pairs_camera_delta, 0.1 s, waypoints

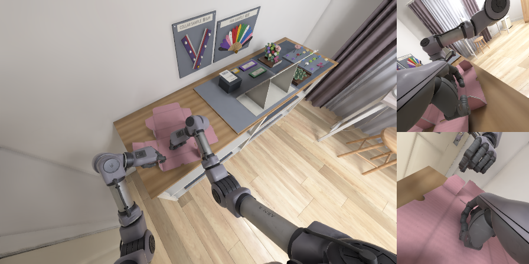R -127 91 763, -24 54 81, -91 16 -38, 0, tips 15 41 105, 21 51 107, 5 44 68, -12 41 60, -27 39 54. L -192 150 641, 23 41 88, -87 50 0, 8, tips 16 -29 107, 22 -62 108, 5 -44 73, -11 -40 65, -27 -38 58. Base. Camera 1490, 0 -49 -87

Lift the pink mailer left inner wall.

R: position x=+2 y=+11 z=+10 rotation rx=-1.3 ry=-0.7 rz=+0.6 grip=+1 thumb thumb_x=-1 thumb_y=-4 thumb_z=+2 index index_x=+0 index_y=+0 index_z=+2 middle middle_x=+0 middle_y=+0 middle_z=+0 ring ring_x=+0 ring_y=+0 ring_z=-2 little little_x=+0 little_y=+0 little_z=+0 | L: position x=+0 y=+3 z=+1 rotation rx=-0.1 ry=+0.0 rz=+0.0 grip=+1 thumb thumb_x=+0 thumb_y=+0 thumb_z=+0 index index_x=+0 index_y=-1 index_z=+1 middle middle_x=+0 middle_y=+0 middle_z=+2 ring ring_x=+0 ring_y=+0 ring_z=+1 little little_x=+0 little_y=+0 little_z=+1 | base forward=+0 left=+1 turn_left=+0.0
